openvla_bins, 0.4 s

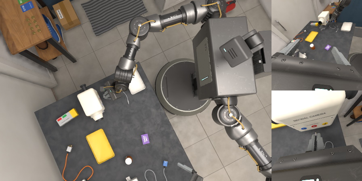R -178 31 1228, -53 35 77, -44 -89 10, 5. L 182 404 976, -81 -36 47, 58 -64 51, 110. Base. Camera 1322, 0 -12 -99

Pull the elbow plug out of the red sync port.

164 127 63 127 129 125 0 128 128 128 128 128 128 255 128 128 128
